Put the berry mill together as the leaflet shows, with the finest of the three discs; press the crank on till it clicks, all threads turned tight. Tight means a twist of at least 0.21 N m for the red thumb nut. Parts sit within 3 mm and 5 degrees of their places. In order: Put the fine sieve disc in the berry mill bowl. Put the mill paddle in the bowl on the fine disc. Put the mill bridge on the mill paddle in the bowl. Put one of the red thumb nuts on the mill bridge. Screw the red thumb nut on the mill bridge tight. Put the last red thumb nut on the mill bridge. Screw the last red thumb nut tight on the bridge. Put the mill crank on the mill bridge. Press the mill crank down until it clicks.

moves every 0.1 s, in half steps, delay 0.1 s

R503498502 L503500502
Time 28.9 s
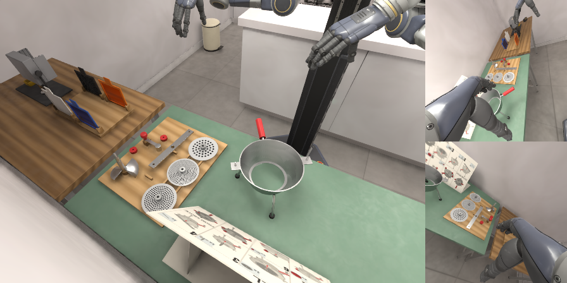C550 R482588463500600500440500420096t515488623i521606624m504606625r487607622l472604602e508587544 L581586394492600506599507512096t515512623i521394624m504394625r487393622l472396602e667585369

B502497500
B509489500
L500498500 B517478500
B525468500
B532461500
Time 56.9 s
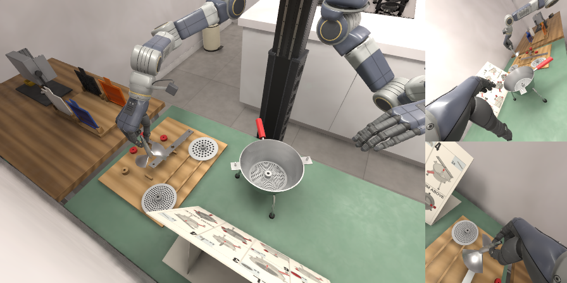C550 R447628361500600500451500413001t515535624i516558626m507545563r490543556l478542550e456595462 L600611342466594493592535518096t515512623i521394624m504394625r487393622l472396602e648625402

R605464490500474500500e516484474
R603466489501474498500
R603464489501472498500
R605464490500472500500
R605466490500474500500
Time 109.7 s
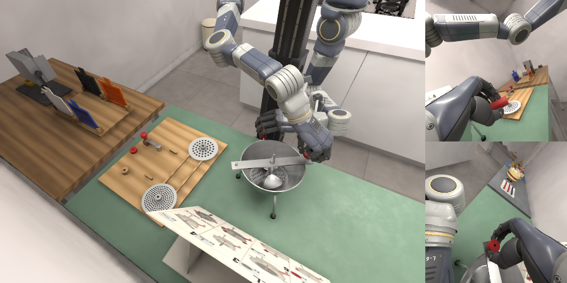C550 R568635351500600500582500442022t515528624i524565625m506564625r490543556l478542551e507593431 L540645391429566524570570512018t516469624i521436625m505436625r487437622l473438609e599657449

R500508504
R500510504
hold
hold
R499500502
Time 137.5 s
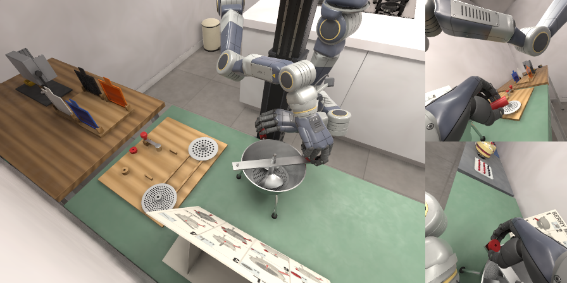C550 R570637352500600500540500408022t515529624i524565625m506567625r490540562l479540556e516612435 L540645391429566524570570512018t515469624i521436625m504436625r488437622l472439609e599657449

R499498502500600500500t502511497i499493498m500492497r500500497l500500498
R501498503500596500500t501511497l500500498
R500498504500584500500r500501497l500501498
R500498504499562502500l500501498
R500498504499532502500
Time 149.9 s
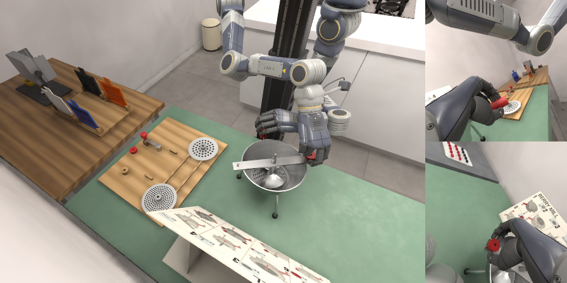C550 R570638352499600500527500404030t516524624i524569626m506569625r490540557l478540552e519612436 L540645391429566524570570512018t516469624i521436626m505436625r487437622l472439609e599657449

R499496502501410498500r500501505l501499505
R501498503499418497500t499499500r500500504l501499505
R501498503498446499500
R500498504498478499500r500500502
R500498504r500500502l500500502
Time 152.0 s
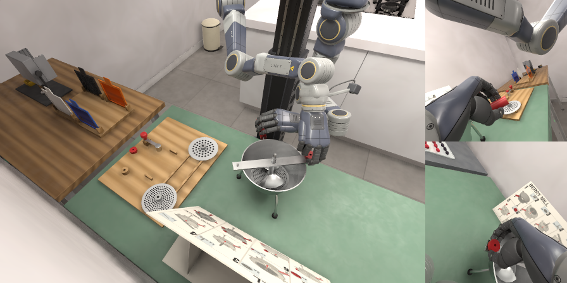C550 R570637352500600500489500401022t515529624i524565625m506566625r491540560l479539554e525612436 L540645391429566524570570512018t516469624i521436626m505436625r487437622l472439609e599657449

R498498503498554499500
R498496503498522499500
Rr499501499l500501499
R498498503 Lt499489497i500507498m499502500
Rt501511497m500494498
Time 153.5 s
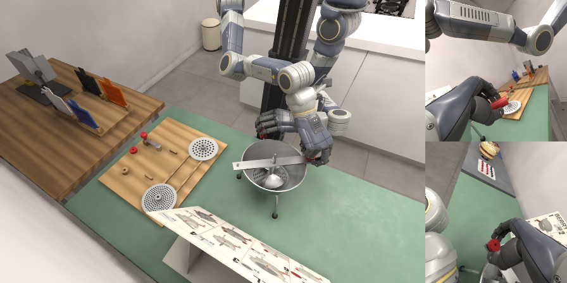C550 R570637352499600501559501419031t515524624i524570626m506570625r491541557l478540553e518613436 L540645391429566524570570512018t515469624i521436626m504436626r487437622l472439609e599657450

R501498503498446499500r499500506l500499502
R501498503498478499500l500500502
R500498504l500500503
R498498503500500500500t499500500r500500502
Rr500500502 Lm500503499l499501500
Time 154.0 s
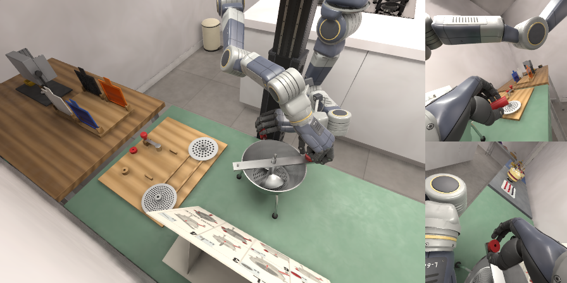C550 R570637352500600500582500442031t516524624i524570626m506570625r490541564l478540557e519607433 L541645391429566524570570512018t515469624i521436626m504436626r487437622l472439609e599657450

Rl501500501
Rt500501500i500497500m500498500r500500501l501499501
R500498504500502500500t500505500i500494500m500495500l501499501
R500498504500506500500m500495500
R498500503500506500500t500504500i500494500m500495500
R498500503500506500500t500499500m500500499
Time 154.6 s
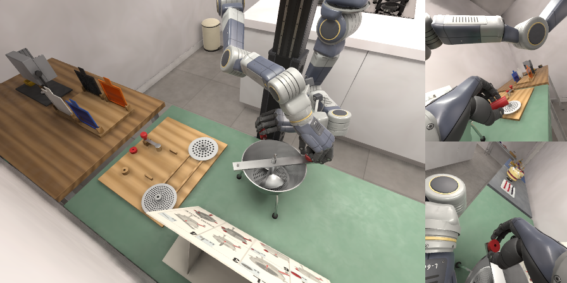C550 R570637352500600500580500441024t515527624i524566626m506567626r490540566l479539559e519607433 L540645391429566524570570512018t515469624i521436626m504436625r487437622l472439609e599657450

R498500503500508500500t501504499i499497499m500497498
R498500503500508500500t501509498i499496498m500494498r500500497l500500498
R498500503499532502500t501513497i498494498m500492498l501500497
R498500503499568502500t501509498i499495499m500494499r500500497
R498500503500590500500t501507498i499496499r500500497l501501497
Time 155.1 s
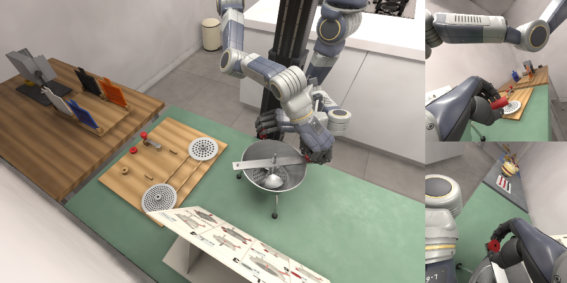C550 R570637352500600500571500430022t515528624i524564625m507566625r490540564l479539558e518610434 L540645391429566524570570512018t515469624i521436626m504436625r487437622l472439609e599657450

R500500504500598500500t501507498i499495499m499494498r500500497 Ll500502500
R500500504500598500500t501509498i499494498m499493497l500500498
R500500504500598500500t501510497i499493498r500500497l500500498e546476493
R499498502500594500500t500511497m500492497l500500498
R498498503500584500500m500493498r500501497l500501498
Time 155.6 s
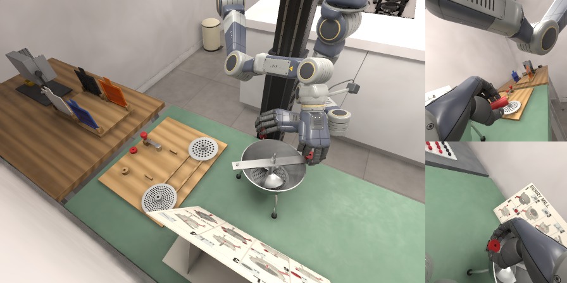C550 R570637352500600500491500400021t515529624i524564625m506566625r490540560l479540554e525612436 L540645391429566524570570512018t515469624i521436626m504436625r487437622l472439609e599657450

R500498504500556500500t500509498i499495499m500494499l500501498
R499498506500524500500m500494498
Rt500511497i499494498m500493497r500501499l500501499
Rl500501499
R498498503500500500500r499501499
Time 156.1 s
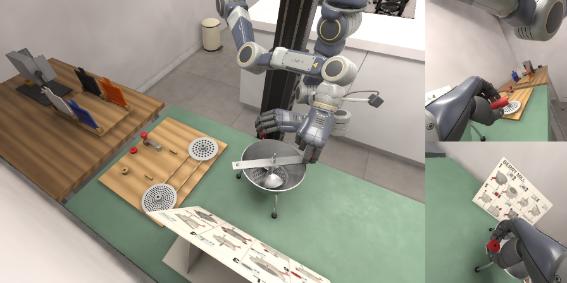C550 R570637352500600499450499413022t516529624i524564626m507566625r490541557l478541552e534605435 L540645391429566525570570512018t515469624i521436626m504436625r487437622l472439609e599657450

Rm499493498r499501499
hold
R500498504
hold
R500498504500496500500t500506498i499497499m500496498
R500498504502490501500t500501500i500499500m500499500 Lt500490497m501504498r501502499l500502499
R498500503503470499500t500499500i500501500m500501500
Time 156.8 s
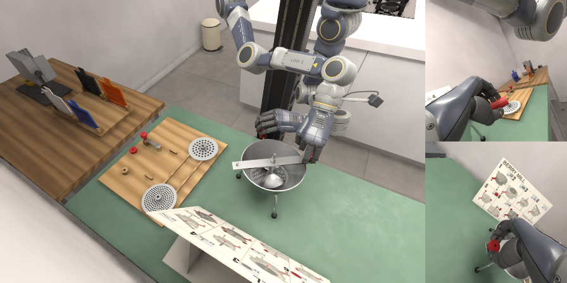C550 R570637352500600499451499413022t516528624i524564625m506566625r490542556l478542551e534605435 L540645391429566524570570512018t515469624i521436626m504436625r487437622l472439609e599657450

R498500503503434499500t500497500i500502500m500503500
R500500504501408498500t499496500i500503500m500504500
R500498504501400498500
R501496503500398500500t499499500i500502500
R501496503498398499500
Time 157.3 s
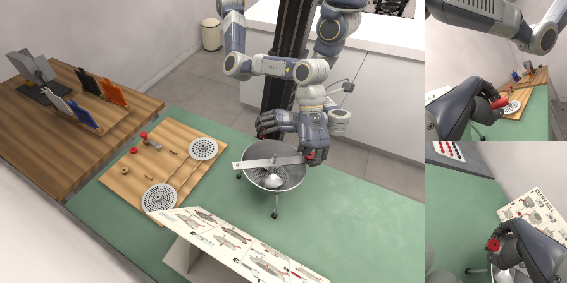C550 R570638352499600501519501402030t516524624i525569626m506570626r490542556l478542551e522613436 L540645391429566524570570512018t516469624i521437625m504437625r488437622l472439609e599657449

R501498503499404497500i500502500r500500501l500500501
R502496501499414497500r500500503l500498504
R502496501499436497500t500499501i499501500r500499503l500499503
R501496503498468499500r500498507l501498505
R500498504498490499500t500499500m500499500l501500503 Li499507498m500503499r500501500l501501500
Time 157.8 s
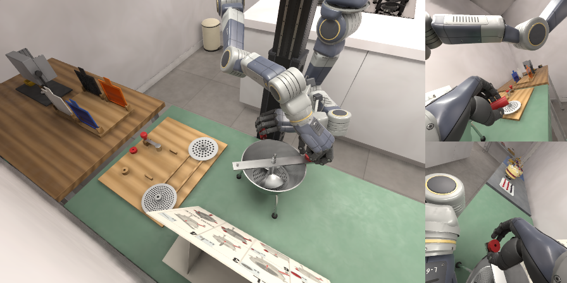C550 R570637352500600501581500441032t515524625i524570626m506571626r490542559l478540554e519607434 L540645391429566524570570512018t516469624i521437625m504437625r488437622l472439609e599657449

Rr500500504l500500503
Rr500500502l500500502
R499498502500502500500t500505500i500494500m500494500r500500502l501499503
R499498502500506500500l501499502
R498498503500508500500i500494500m500494500
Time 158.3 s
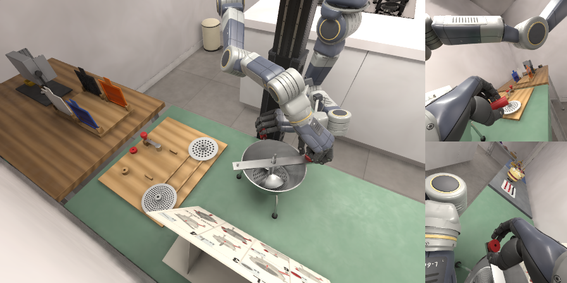C550 R570637352500600500581500442028t515525624i524568626m506568626r490540565l479539559e519607433 L540645391429566524570570512018t516469624i521437625m504437625r488437622l473439609e599657449

R498500503500506500500i500493500m500500499
R498500503500506500500t500504499i500497499m500496498
R498500503500508500500t501509498i499495498m500493497r500500498l500500498
R498500503500524500500t501512497i499495498m500492498r500500497l501500497
R498498503499558502500t501509498i499496499m499493498
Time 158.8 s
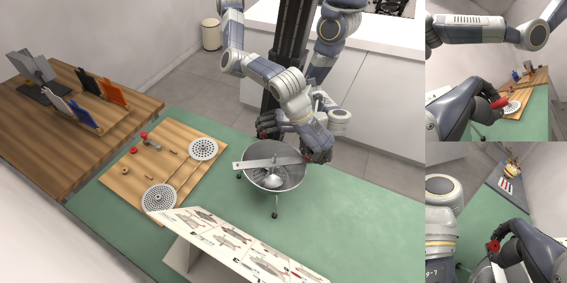C550 R570637352500600500574500432023t515528624i524564626m507567626r490540564l479539558e519609434 L540645391429566524570570512018t516469624i521437625m504437625r488437622l473439609e599657450

R498498503499584502500r500500497l501501497
R500498504500594500500i499495499r500500497e507514507
R500500504501598498500t501510497i498494498m500492497l500500498
R500500504500600500500t502511497i498493498r500500497l500500498
R500498504500596500500m500491497l500500498
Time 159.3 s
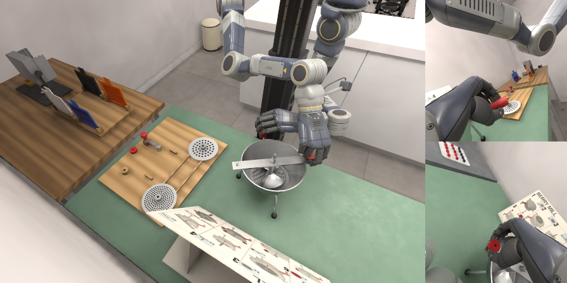C550 R570637352500600500506500400022t515529624i524565626m506567626r490540561l479540554e520613436 L540645391429566524570570512018t516469624i521437625m504437625r488437622l473439609e599657450

R500498504500586500500t501511497r500501497l500501498
R500498504500566500500m500492497l500501498
R500498504500534500500
Rt500511497r500501498l500501499
R499498506502502501500
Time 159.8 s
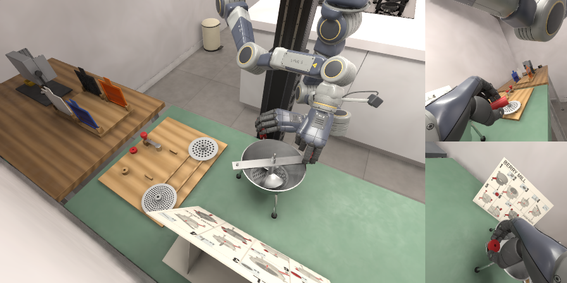C550 R570637352500600499451499413022t516529624i524565626m506566626r490541557l478541552e534606435 L540645391429566525570570512018t516469624i521437625m504437625r488437622l473439609e599657450

hold
R500498504r500502499
hold
hold
R500498504500494500500t499507499i499496499m500495499
R500498504500482500500t500501500i500499500m500499500r500499500
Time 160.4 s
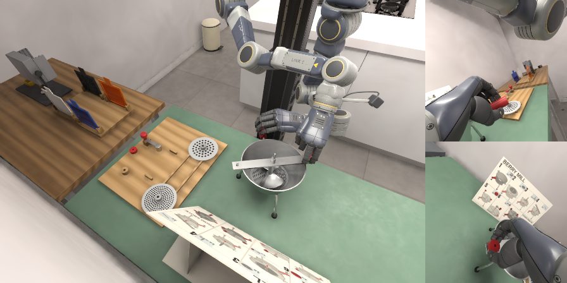C550 R570637352500600499450499413022t516529624i524565626m506566626r490543556l478541551e535605435 L540645391429566524570570512018t516469624i521437625m504437625r488437622l473439609e599657450

R498498503503448499500t500499500i500501500m500501500 Ll499501500
R498500503503416499500t500497500i500503500m500503500
R500500504501402498500t499496500i500504500m500504500e431534505
R500498504501398498500
R501498503500398500500t500499500
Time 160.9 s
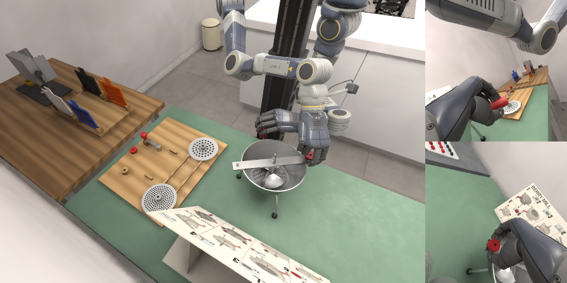C550 R570638352499600501521501402031t516524625i524570626m506570626r490542556l478541551e520613436 L540645391429566524570570512018t515469624i521437625m504437625r488437622l472439609e599657450

R502498501498400499500i500501500r500500501l500500501
R502496501499410497500r500499502 Ll500502500
R501494503499424497500t499500500r500499504
R502496504499454497500t499499500m500500499l501497503
R501498503i500500499r500499506l500499503
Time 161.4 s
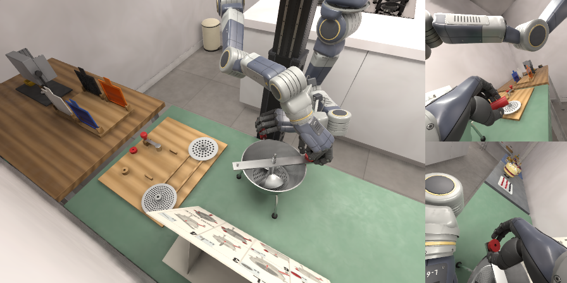C550 R570637352500600500580500440031t516524625i524570626m506571626r490541559l478541552e518608434 L540645391429566524570570512018t515469624i521437625m504437625r488437622l472439610e599657450

Rl501498506
Rr500499504
Rt499505500i500496500m500496500r500500503l501499504
R498498503500502500500m500495500l500500502
R498498503500506500500t500505500i500496500
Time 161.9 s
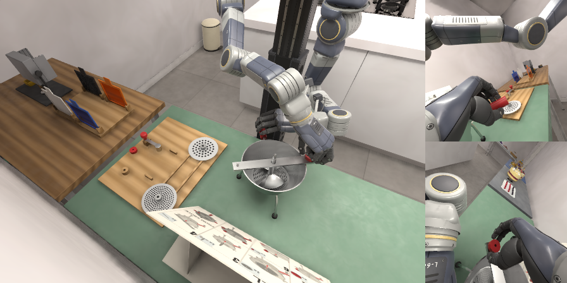C550 R570637352500600500581500442028t515525625i524569625m506569625r491540565l479539559e519606433 L540645391429566524570570512018t515469624i521437625m504437625r488437622l472439610e599657450

R498498503500508500500t500505500i500495500m500499500
R498500503500508500500t500503499i500499500m500498499
R501500503500506500500t501508498i499497499m500496498r499500498l500501498
R501500503500512500500t501509497i499496498m500495498r500500497l501500497
R500500504500544500500i499496499l501501497
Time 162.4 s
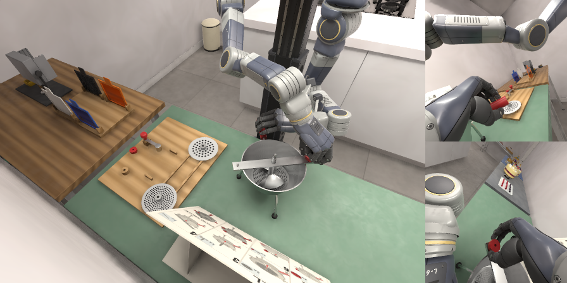C550 R570637352500600500577500436024t514528624i524566625m506567625r490540565l478539559e518608434 L540645391429566524570570512018t515469624i521437625m504437625r488437622l472439610e599657450

R500498504500576500500t502509498m500495499r500500497l501501497
R500498504500592500500t502509498i499495499r500500497
R501498503500598500500t502510498i499494499m500493499l500500498
R501498503500598500500t502511497i499493498m499493497r500500497l500500498
R501498503500598500500t502512497l500500498
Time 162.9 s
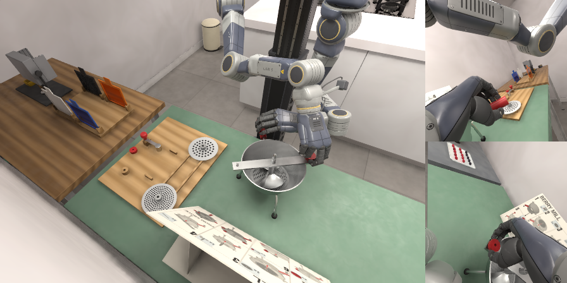C550 R570637352500600500513500401023t515529624i524566625m507567626r490540561l479540555e520614436 L540645391429566524570570512018t515469624i521437625m504437625r488437622l472439610e599657450

R498498503499590502500r500501497l500501498 Lr499502500l501502499
R498498503499578502500l500501498
R498498503500548500500t501512497m500494499
Rr499501499
R498498503500502500500 Li500507498r501503499
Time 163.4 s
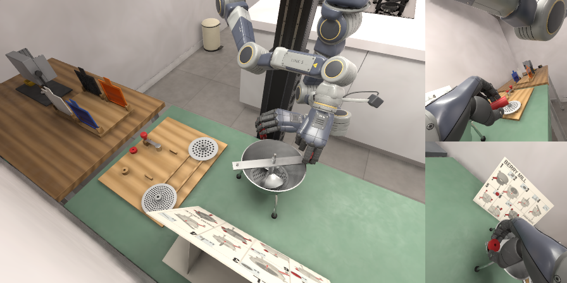C550 R570637352500600500450500413022t515529624i524566625m506566625r490541557l479541552e535605435 L541645391429566524570570512018t515469624i521437625m504437625r487437623l473439609e599657450

R498498503
Rt500510498i499495499m500496499r500501499
R498498503500494500500t500504499i500498499m500498499
R498498503500484500500t500499500i500501500m500501500r500499500
R498500503500454500500t500498500i500502500m500502500r500499501e453526499
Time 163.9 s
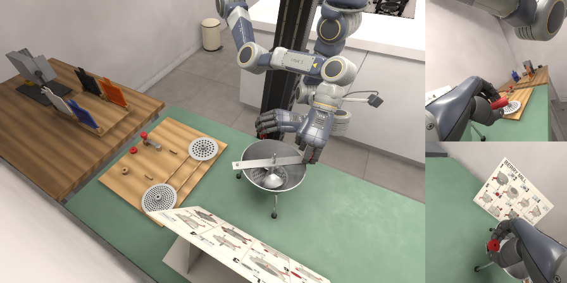C550 R570637352500600500453500412023t516529625i524567625m506566625r490542556l478541552e535605435 L540645391429566524570570512018t515469624i521437625m504437625r488437622l473439609e599657450

R500500504500420500500t499497500i500503500m500503500
R500500504500402500500m500503500
R501498503501400498500t500498500
R501498503501400498500t500498500i500499500r500500502l500499501
R501498503498402499500t500498500i500499500r500499504l500499504
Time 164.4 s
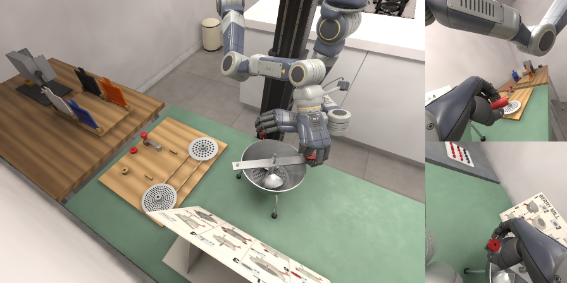C550 R570638352500600501529501404030t515526624i524570625m506570625r490541557l478541552e520613436 L540645391429566524570570512018t515469624i521437625m504437625r488438622l473439609e599657449

R499496502498410499500i499500500l500499503
R499496502501422498500
R502498504499450497500r500500502l500500502
R502498504498482499500r500500502
Rr500500502
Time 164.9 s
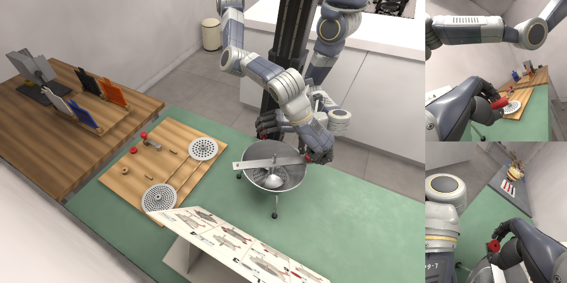C550 R570638352501600500582500442031t515524624i523570625m506570625r490540562l478540556e519607433 L540645391429566524570570512018t515469624i521437625m504437625r488438622l473439609e599657450

Rr500500502l500500502
Rt500504500i500498500m501496500r500500503l501499503
R498500503500502500500t500505500i500496500m501495500
R498500503500506500500t500505500m500495500
R499498502500508500500t500502500i500496500m500499500
R499498502500506500500t500500499i500496500
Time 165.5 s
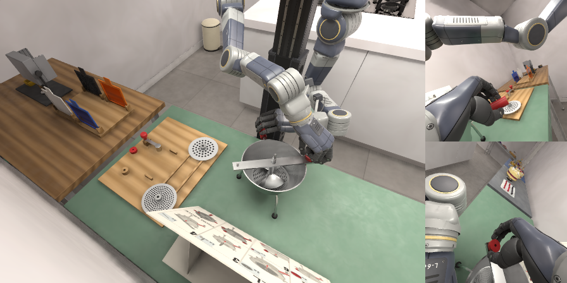C550 R570637352500600500580500440025t515527625i523567625m506567626r490540566l479539559e519607434 L540645391429566524570570512018t515469624i521437625m504437625r488438622l473439609e599657450

R500500504500506500500t500502499i500501500m500498499
R500500504500512500500t500507498i500499499m500496498
R498498503499540502500t501512498i500497499m500494498r500500497l500500498
R498498503499574502500t502514497i499494499m500492498l501500497
R500498504500592500500r500500497
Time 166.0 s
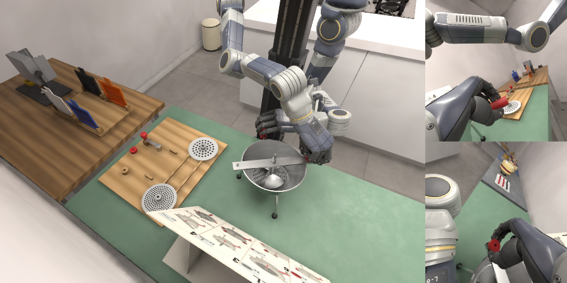C550 R570638352500600500569500428023t515528624i524566625m507567625r490540565l479539559e518610435 L540645391429566524570570512018t515469624i521437625m504437625r488438622l473439609e599657450

R501498503500596500500m499491497r500500497l501501497
R501500503500598500500t501511497i499494498r500500497
R501498503500598500500t501510497i499495498m499493497l500500498e549472493
R498498503500592500500t501508498i500496499r500500497l500500498
R498498503498580499500t501510498l500500498 Lt501489497l499501500
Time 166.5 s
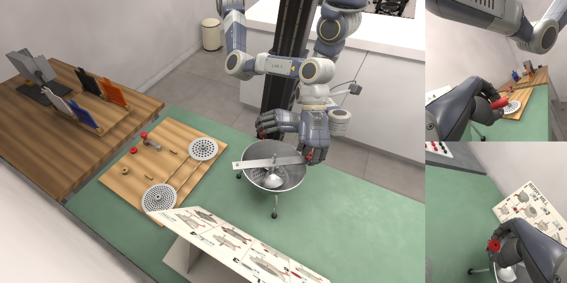C550 R570638352500600500487500401022t515529624i523566625m506567626r490540561l479540555e525611435 L540645391429566524570570512018t515469624i521437625m504437625r488438622l473439609e599657449

R498498503497550501500t500508498m500495498r500501497l500501498
R498498503499520502500t500509498i499496499m500494498l500501498
hold
Rt501510498i499495499r499501499l500501499
Rt501509498i499496499
